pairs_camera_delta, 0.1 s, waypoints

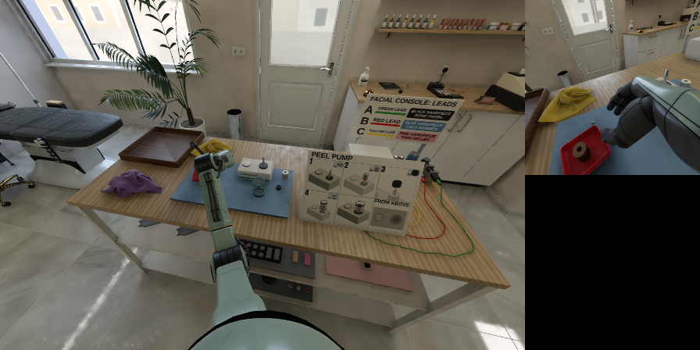R -222 -59 931, -46 21 86, 75 -43 51, 42, tips 20 25 148, 31 86 150, 8 87 150, -14 49 79. Camera 691, 0 -75 -66

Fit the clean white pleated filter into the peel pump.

position x=+50 y=+1 z=-6 rotation rx=-1.0 ry=+7.5 rz=+5.8 grip=+1 thumb thumb_x=+0 thumb_y=-1 thumb_z=+0 index index_x=+0 index_y=+0 index_z=+0 middle middle_x=+0 middle_y=+0 middle_z=+0 ring ring_x=+0 ring_y=+0 ring_z=+0
